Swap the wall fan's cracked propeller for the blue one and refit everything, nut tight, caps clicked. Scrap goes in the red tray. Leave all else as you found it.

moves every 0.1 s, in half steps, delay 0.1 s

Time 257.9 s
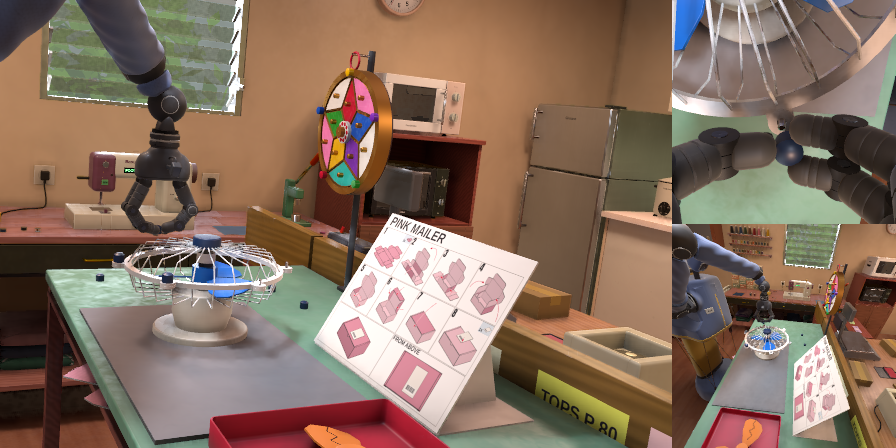C510 R417579622499600500412499452007t500484658i515513660m485514660e405457518

R500500502
R506508500
R510516501
R506522500
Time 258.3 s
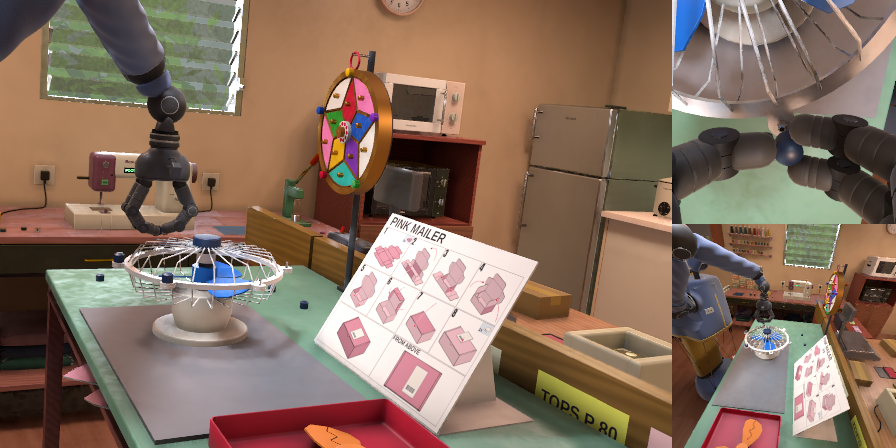C510 R418580622500600500412500452007t500484658i515513660m485514660e405458518

R500522500
R498520500
R498514502
R498508502
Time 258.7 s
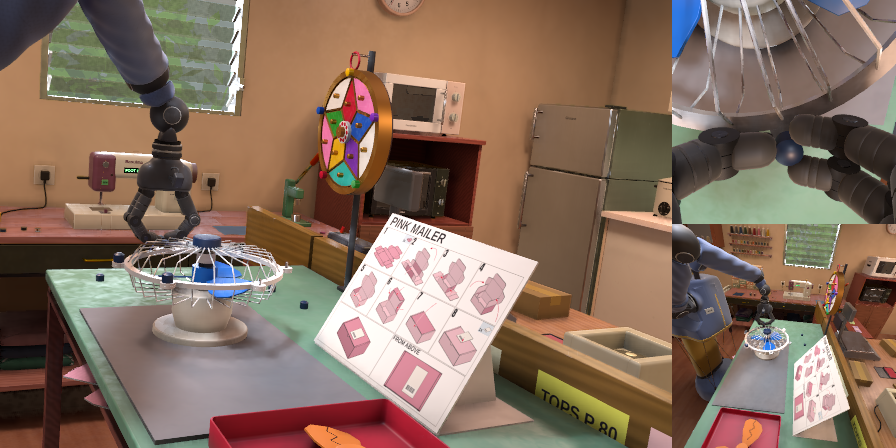C510 R419585622500600500412500452007t500484658i515513660m485514660e408460519

hold
hold
hold
Rt500502499i500498499m500497499
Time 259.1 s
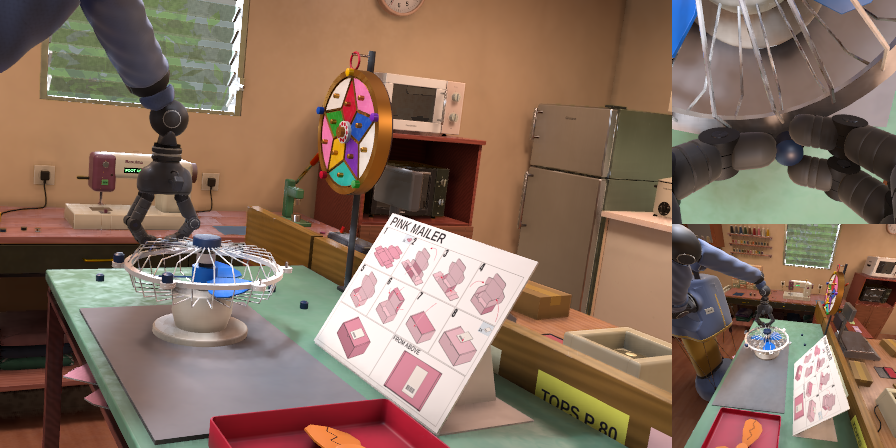C510 R419586622500600500412500452007t500484658i515513660m485514660e408461519

Rt500500501i500499500m500499500
R498496502t500498500i500502500m500502500
Rt500497500i500503500m500503500
Rt500496500i500504500m500504500
